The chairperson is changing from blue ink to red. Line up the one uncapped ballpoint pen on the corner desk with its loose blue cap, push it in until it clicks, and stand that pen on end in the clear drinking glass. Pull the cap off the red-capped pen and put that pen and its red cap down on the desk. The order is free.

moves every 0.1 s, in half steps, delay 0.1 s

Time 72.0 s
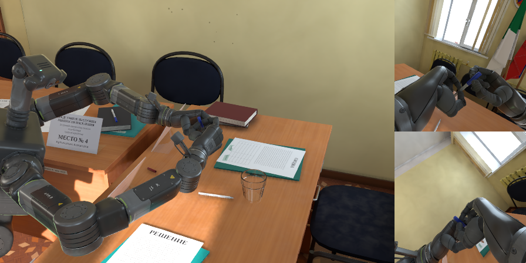C527 R502641543473499596591466525000t518536607i519556608m507545563r489543556l478542551e432657444 L507653544552543426415533460000t517464607i519448608m507454561r490457555l478458550e409647629

Rt501516490i503485489m500501499r500501499l500501499 L501510504t501498499i501503498m500501503r500501503l501501502
Rt501515491i503486490 L501508504t500498499m500501504r500501503l501501503
R496492499500500500500t502517490i503484489l501500500 Li500502499m500501504r500501504l501501503
Rt502519488i503482487 Lm500501504r500501503l501501503
Rt503521486i504481485 Lm500500503r500501503
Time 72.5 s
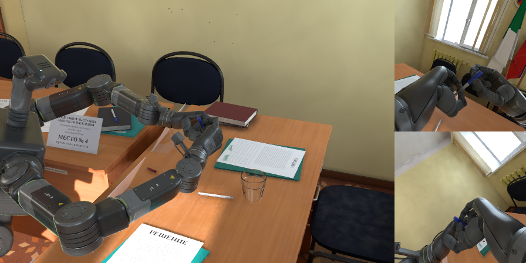C527 R502641544473499596591466525000t517536607i519556608m507546562r490543555l478542550e432657444 L508655544552543426415533460000t518465607i519447608m507456567r490458560l479460554e410648629

Ri504481486 Lm500500503l500501502
Rt502516490i503485489m500500499r500501499l500501499 Lt500499500i500501500m500500501l500500501
Rt501512493i502489492 Lt500501500i500500501m500500498r500499499l500499499
Rt501510494i502490493 Li500499500m500500498
Rm500500501l500499501 Lt500502500i500498499
Rt501513493i501488492r500499501 Lt500503500i500498499r500500499
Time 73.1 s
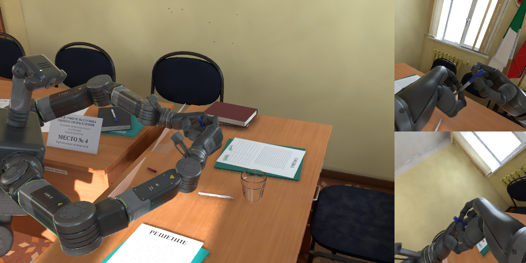C527 R502641543473499596591467525000t517536607i520556607m507546561r490544555l478543549e432657444 L508656544552543426415533460000t518466607i519446609m507456568r490458561l478460555e410648629

Rt502511495i502490494 Lt500503500i499497500
Lt500508501i499490500m500500502r500501501l500500501
Rt501511494i500490493l501500500 Lt500505501i499489499m500499503r500500502l500500502
Rt501514492i497488492 Lt499502500i499491499m500500505r500500502
Rt501517490i496487491 Li499495499r500500502l500500502
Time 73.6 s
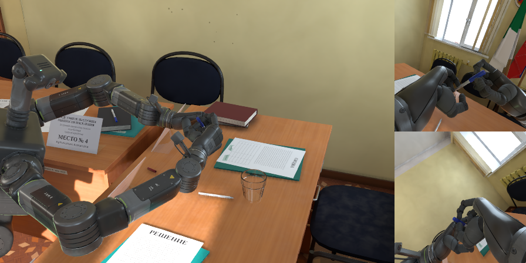C527 R502641543473499596591467525000t518535607i525555608m507546562r490543556l477542551e432657444 L508656544552543426415533460010t518472607i518438608m507457569r490459561l478460555e410648629

Rt503518489i498485490 Lm499500503r500500502
Rt504514492i501487491 Lt500499499i500502500r500500502
Rt505510494i502490493 Li500503500m500500501l500500501
Lr500501501
Li500502500r500501501
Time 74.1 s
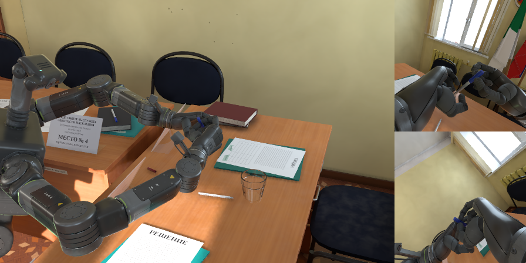C527 R502641543473499596591467525000t517536607i522555608m507546562r490543556l478542550e432657444 L508656544552543426415533460012t517472606i517432607m506456574r490458564l478460558e410648629

Rm500499500 Ll501501501
Rt502512494i497490493 Lr500501501
Rt502515492i497488492
R503498495498500499500t503514492i499489492 L493496506i500501500
R517502485491500498500t503511494i501491494 L489492513
